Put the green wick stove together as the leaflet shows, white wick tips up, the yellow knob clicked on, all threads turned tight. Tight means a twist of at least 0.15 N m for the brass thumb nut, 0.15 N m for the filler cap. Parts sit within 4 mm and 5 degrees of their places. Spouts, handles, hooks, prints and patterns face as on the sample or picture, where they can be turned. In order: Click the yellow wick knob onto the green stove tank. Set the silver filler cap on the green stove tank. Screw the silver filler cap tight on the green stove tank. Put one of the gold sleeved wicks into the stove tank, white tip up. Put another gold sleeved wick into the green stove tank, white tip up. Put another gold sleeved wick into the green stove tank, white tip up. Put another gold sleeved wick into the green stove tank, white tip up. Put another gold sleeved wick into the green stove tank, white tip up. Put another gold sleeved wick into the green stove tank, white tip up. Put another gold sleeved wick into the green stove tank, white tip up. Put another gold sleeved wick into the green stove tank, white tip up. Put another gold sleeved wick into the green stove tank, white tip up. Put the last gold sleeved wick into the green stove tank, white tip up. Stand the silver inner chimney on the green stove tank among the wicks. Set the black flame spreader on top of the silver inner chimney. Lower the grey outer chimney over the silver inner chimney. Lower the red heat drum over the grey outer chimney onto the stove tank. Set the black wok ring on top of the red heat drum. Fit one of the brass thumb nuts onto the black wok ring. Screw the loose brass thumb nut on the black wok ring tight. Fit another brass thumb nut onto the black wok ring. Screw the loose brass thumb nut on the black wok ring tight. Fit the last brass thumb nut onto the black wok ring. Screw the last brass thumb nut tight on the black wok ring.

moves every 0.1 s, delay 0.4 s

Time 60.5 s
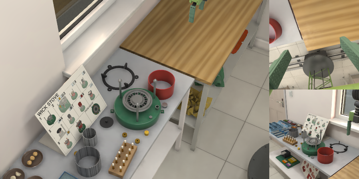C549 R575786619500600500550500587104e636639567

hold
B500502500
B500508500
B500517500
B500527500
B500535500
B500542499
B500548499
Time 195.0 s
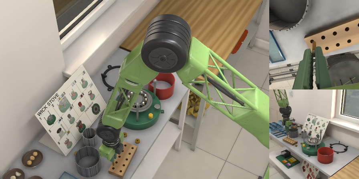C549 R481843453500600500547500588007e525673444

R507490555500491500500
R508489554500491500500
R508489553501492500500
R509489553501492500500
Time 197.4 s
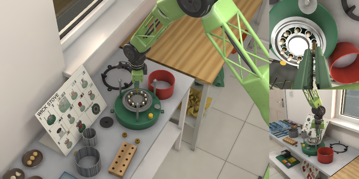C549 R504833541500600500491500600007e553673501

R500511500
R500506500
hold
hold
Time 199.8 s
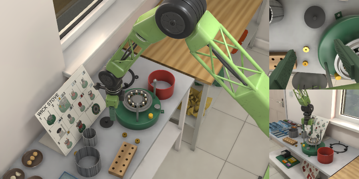C549 R479836507500600500517500598079e535676478

R474516481500506500500
R485514489500504501500
R494508496499502501500
hold
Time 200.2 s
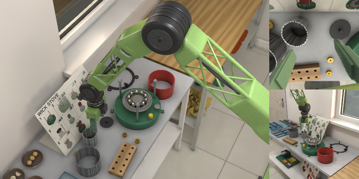C549 R461839493500600500528500596079e524683468

hold
R500500500
R500502500
R500507500
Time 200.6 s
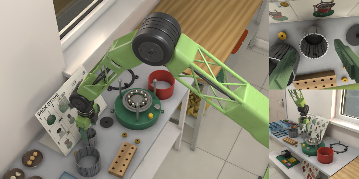C549 R453845488500600500534500594079e519689465

R500513500
R500516500
R500514500
R500509500
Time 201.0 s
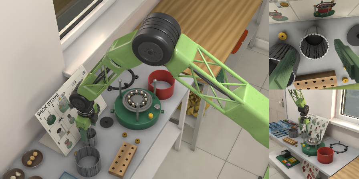C549 R453845488500600500534500594079e519689465

hold
hold
R500499500501500500473
R500500500
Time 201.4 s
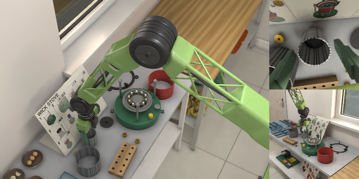C549 R453851488500600500534500594079e516693466

R500500500500500500500
hold
hold
hold
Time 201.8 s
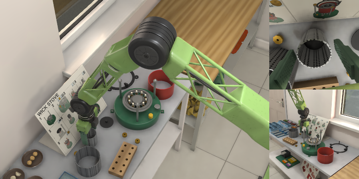C549 R453852488500600500534500594078e516694466

hold
hold
R501492501
R503482502
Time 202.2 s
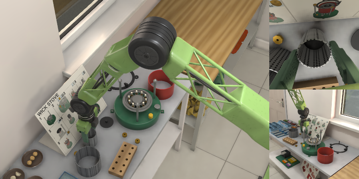C549 R453852488500600500534500594060e516694466

R511471509
R520466516
R528467523
R532472526
R535477529
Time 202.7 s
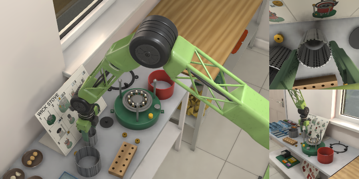C549 R454848488500600500534500594060e517691465

R537480530
R537481530
R536481530
R537481531
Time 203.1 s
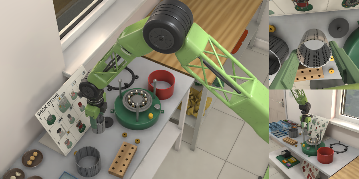C549 R464835497500600500534500594060e528679470

R537481531
R537483530
R538485530
R537494530
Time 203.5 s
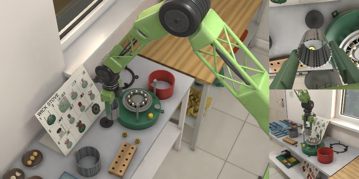C549 R480827510500600500534500594060e540670478

R533502528
R521511518
R510514508
R503510502
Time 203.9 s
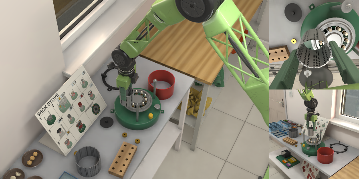C549 R496819523500600500534500594060e552663485

R501503501
hold
hold
R500506499
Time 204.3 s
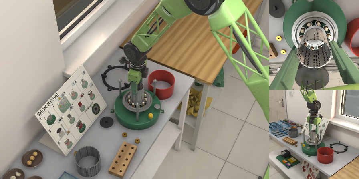C549 R505823531500600500534500594060e557664492

R500511499
R500513500
R500510500
R500507500
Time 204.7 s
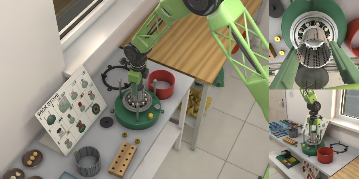C549 R505824532500600500534500594060e556664493

R500506500
R500503500
hold
R500500500
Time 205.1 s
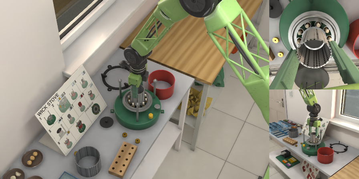C549 R506828531500600500534500594060e554667494

hold
R500500500500500500513
hold
hold
hold
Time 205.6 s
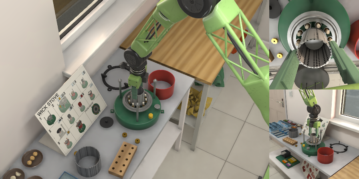C549 R505830531500600500534500594060e553668495

R500499500
R500491500
R498483500
R488480502500502500500
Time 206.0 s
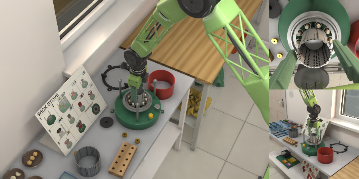C549 R505830531500600500534500594074e553668495

R476485504500503500460
R464498501500503500460
R457510494500504500460
R456518483500504500464
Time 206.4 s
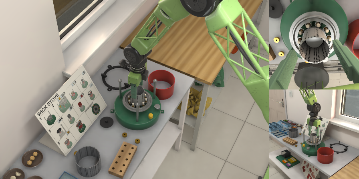C549 R505825531500600500534500594074e555666493

R460519475500503500500
R465521472500503500500
R468528472500504501500
R475535477500504501500
